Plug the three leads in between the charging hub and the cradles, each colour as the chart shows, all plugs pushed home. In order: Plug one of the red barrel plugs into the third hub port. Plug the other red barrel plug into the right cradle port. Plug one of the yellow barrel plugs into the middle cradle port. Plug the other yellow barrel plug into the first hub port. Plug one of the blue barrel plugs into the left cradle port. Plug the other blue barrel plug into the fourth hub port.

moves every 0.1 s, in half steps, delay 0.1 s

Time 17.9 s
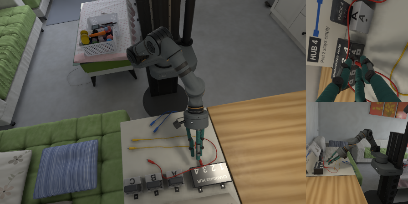C559 R530684291500569427413536534025e495607384

R457498493498552500500
R452496494498554502500
R452496494498554502500
R455498492498554502500
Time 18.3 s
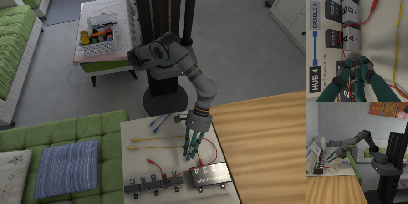C559 R521683290473569433432536564025e502610380

R455498492498554502500
R454498494500554502500
R454496494498554502500
R453498492498554502500
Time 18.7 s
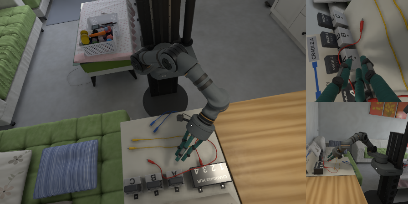C559 R511682289449568448462536585025e509615369

R450502493498552502500
R446506493498550502500e519534438
R444508494498548502500e512534439
R450510493500538502500e507530446
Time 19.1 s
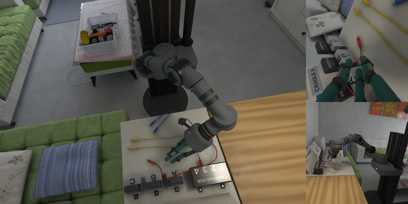C559 R500683287433568471497537593025e514621356

R464508496500526502500
R478504498498514502500
R490502498498506502500
hold
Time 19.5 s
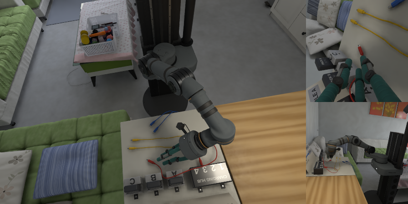C559 R493684287428567483513537592025e515625348

hold
hold
R494502501500504498500
R486508500501510494500
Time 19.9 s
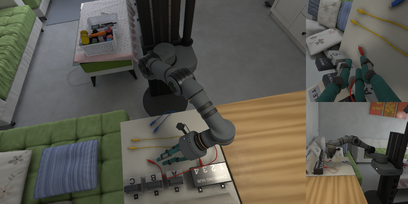C559 R493684286428567483514538592025e515626347

R476514498501520492500
R470518497500526488500
R464522496500530488500
R462522497500530488500
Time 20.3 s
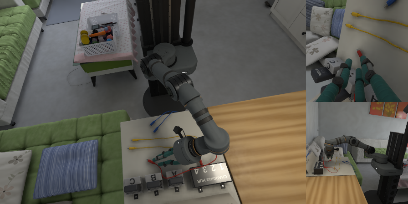C559 R488687286431572495531535588025e513628343

R466522496500526488500
R472524497500522490500
R482524499499516494500
R492524499
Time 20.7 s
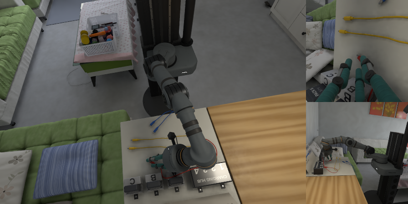C559 R481693285437577508550532581025e508632335

R498518500500502498500
R498514500
R498510498
R500510500
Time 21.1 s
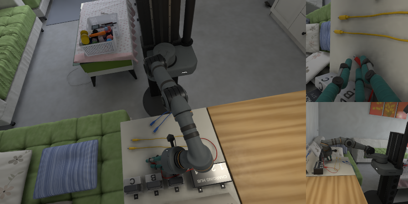C559 R481696285438578510552531580025e508635334

hold
hold
R500508500500500500490
R500508500500500500490
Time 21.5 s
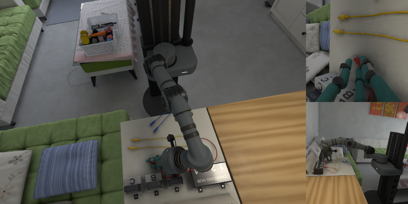C559 R481696285438578509552531580025e508635334

R500508500500500500490
R499506496500500500481
hold
hold
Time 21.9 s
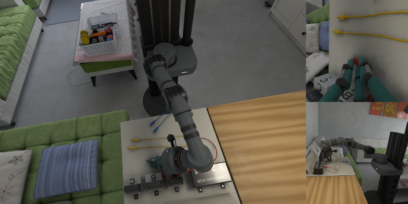C559 R481697285438578510552531580015e508635334

hold
hold
Re502490500
Re506478501
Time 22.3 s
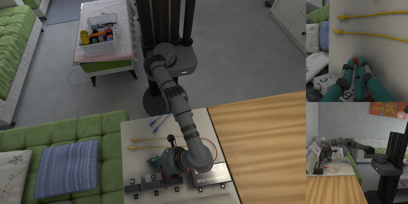C559 R481697285438578510552531580014e508635334

Re508474501
Re512472500
Re514474498
hold
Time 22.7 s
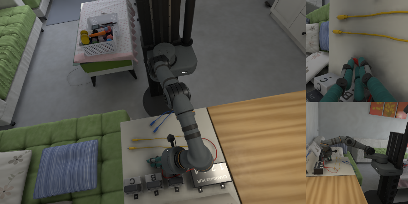C559 R481697286438578510552531579014e510630334

R498504498500498500500e514482498
R498498498500496500500e513476504
R500490498500492500500e504476511
R500478498500484502500e496468524
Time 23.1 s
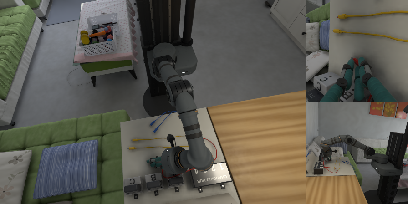C559 R481697285438578509550531581014e512626334

R498466502500476502500e490452533
R497468504500470502500
R495478505498466502500
R493488507498464502500
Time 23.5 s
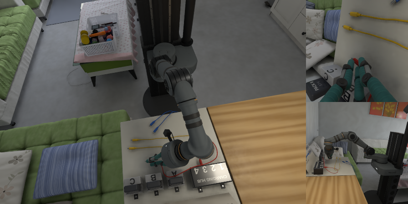C559 R480691286436577496533533588014e511616340

R492494509497464504500
R490498508497466504500
R490498508497466504500
R490498510497464504500
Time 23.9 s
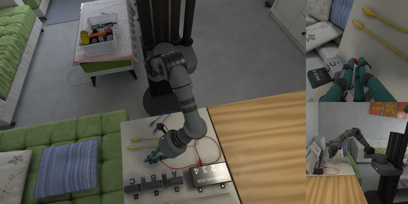C559 R478690287438575476508536593014e506606351

R490498510497464504500
R490498510497464504500
R490498510497464504500
R490498510497464506500
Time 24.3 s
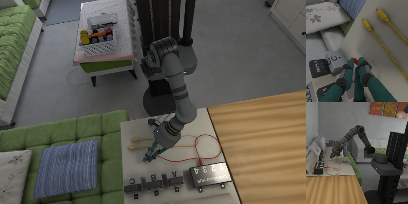C559 R476689290445572457480538590014e499600361

R490500510497466506500
R490500510497466504500
R490500510497464504500
R490498510497464504500
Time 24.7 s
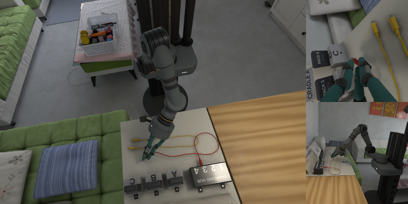C559 R473689292455568442456540581014e492596369

R490500510497464504500
R490500510497464504500
R488500512497464506500
R487498504499464504500
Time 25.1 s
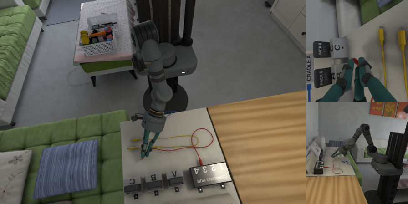C559 R471689294470565430435539565014e482594378

R483498493504466501500
R473498477513470498500
R464496461521472497500
R463496453521472497500
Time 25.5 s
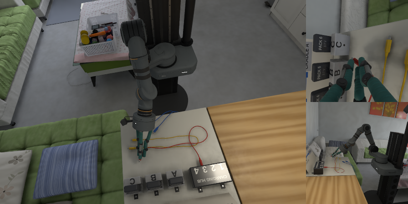C559 R467689292487570429421535549014e472594383

R467498454518472499500
R473504467512470500500
R479510478506468501500
R482514489502466500500
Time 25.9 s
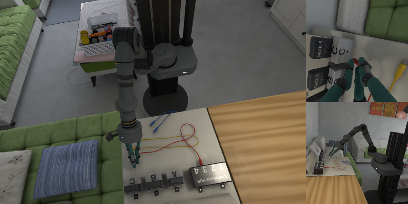C559 R460690283503578438411531535014e465595375

R487514492498466498500
R493512493498474498500
R495508495498482498500
R498504498498490500500
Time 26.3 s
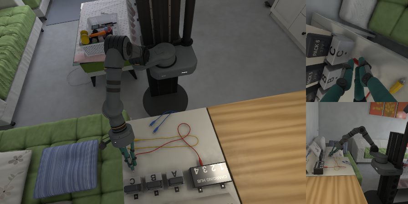C559 R458692281516578440406531515014e455602374

R498502500
hold
hold
R501498492502506500500
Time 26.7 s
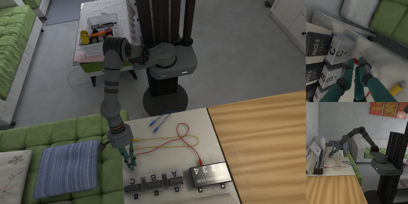C559 R457693281518578440406531512014e453604374

R505494485504510501500
R507496483502508500500
R503498482
R500498488
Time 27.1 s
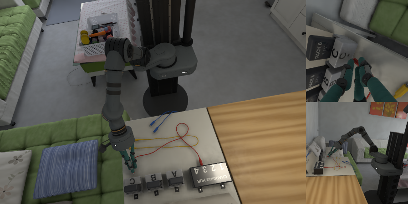C559 R458692278515579440406531517014e456603371

R502500490
R504500490
R502500488
R500500488
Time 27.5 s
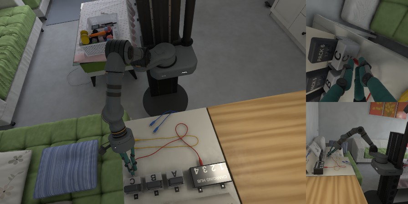C559 R458692276515578440407531517014e456603370

R502500486
R503498482
R505498481
R506498477
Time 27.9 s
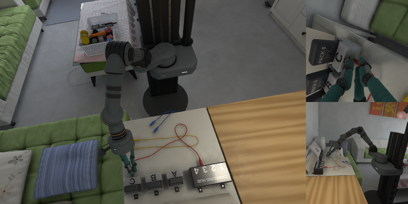C559 R458692274515579441406531517014e457604368

R506498475
hold
hold
hold
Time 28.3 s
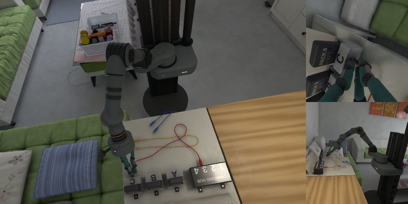C559 R459692273515580441406531518014e457604366

R504500489
R503500494
R502500498
R502500502
hold
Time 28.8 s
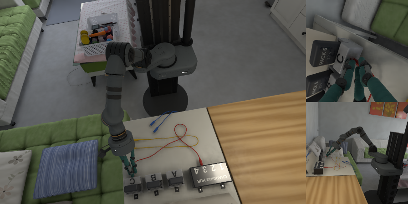C559 R459692273515579440407531517014e457604367

hold
hold
R502500502502500500510
hold
hold
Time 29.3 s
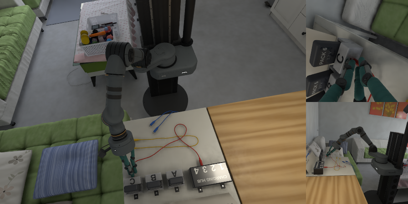C559 R459692273515579440407531518016e457604367

hold
R498496500
R497490504
R496478510
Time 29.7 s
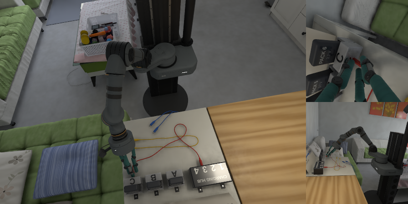C559 R459692274515579440406531518024e457604367

R495464517
R494452521
R494446523
R495450519
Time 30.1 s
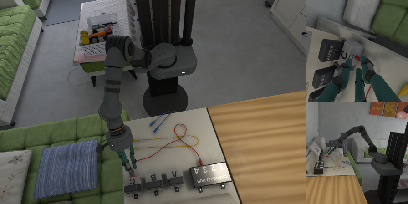C559 R458684277515579440407531518025e458599372

R496460513500500500500
R499476508
hold
hold
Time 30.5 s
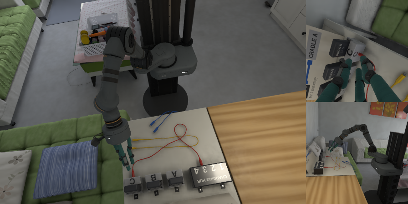C559 R457676280515579440407531518025e459595377

hold
hold
R500498498
R505496495498500500500
R515492486494500501500
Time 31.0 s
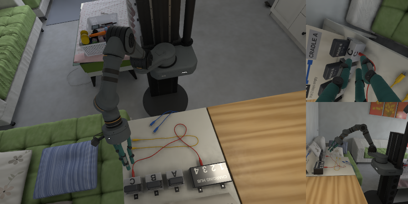C559 R457675280515579440407531517025e459595377

R524484476488500500500
R532478467484500499500
R537472462482500501500
R544468459478502500500
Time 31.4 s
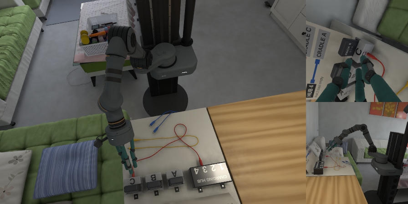C559 R462672275515574434406532515025e460595377

R550462458475504502500
R547462461475506504500
R544462467477510504500
R541466477479514504500
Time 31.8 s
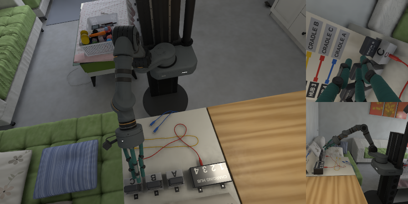C559 R471665266511562422406532512025e465596377

R533472487483520507500e533500508
R509482495487532502500e532504505
R469494501492552486500e527508497
R430508508496572467500e521510485
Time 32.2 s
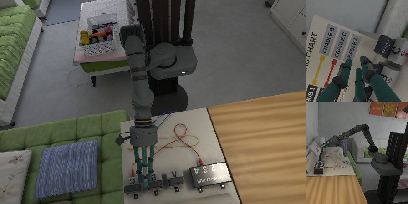C559 R477659263496552415408532524025e472596379

R414532530500586455500e517514483
R420558561506592452500e518520481
R441582593514594452500e520518477
R473598621522592453500e519520481
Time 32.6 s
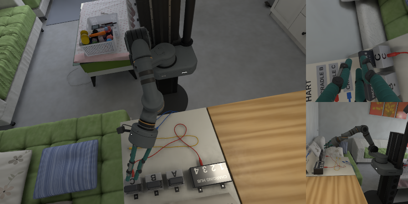C559 R461666270463559428449553568025e475599376

R512604642530590454500e521522481
R548602658536586453500e522520477
R585590665542578455500e522520479
R606568660547568461500e521526481
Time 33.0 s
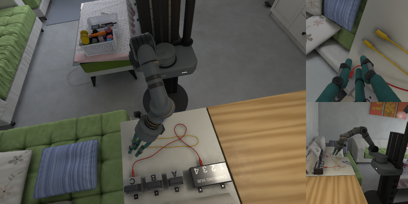C559 R463687300454584472521541589025e480603372

R582536616539544484500e531524471
R517504529520506516500e536522468
R470482460502480535500e535518472
R458470436495472540500e535510476
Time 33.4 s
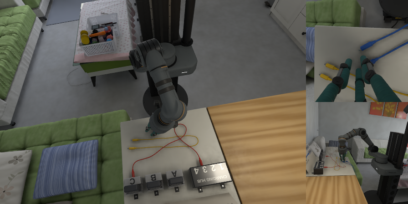C559 R478696323459591507551516585025e486607368

R466466435492474535500e530508481
R476466439493476531500
R481468446491478527500
R489472456492482523500
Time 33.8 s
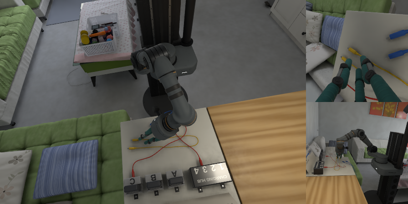C559 R471689310438578494528529591025e492609363

R496478467493488517500
R497486479496492511500
R498494489
hold
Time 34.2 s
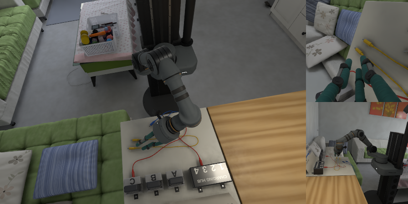C559 R469685303430569485515536592025e495610362

hold
hold
R492504501
R480510501500502500500
R465520500500506500500
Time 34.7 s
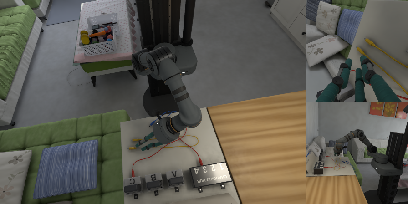C559 R468685303429569484514536592025e495610362

R456526498500508500500
R456528498500508500500
R462528499500506500500
R476528500
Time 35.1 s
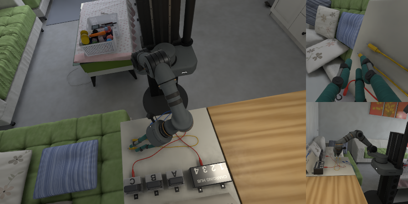C559 R460690303428569488519536591025e492613359

R486528502
R496520499
R500512500
R502510500
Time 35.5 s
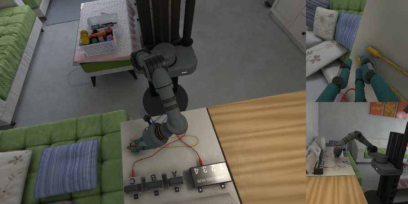C559 R456695303428568489520536591025e490616358

R500510500
hold
hold
R500508500500502498490
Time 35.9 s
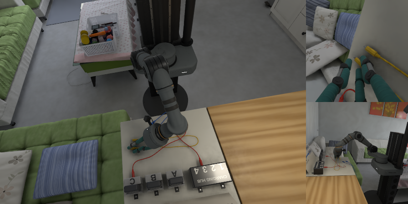C559 R456696303428568488520536591025e490616358

R500508500500502498490
R500508500500500500490
R499506496498498500482
hold
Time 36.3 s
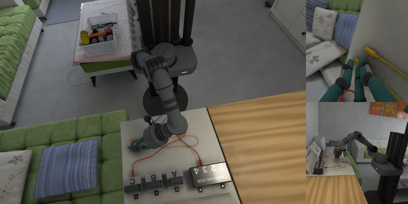C559 R456697303428568489521536591016e490617357

R499504496
R499504496500500500500
hold
hold
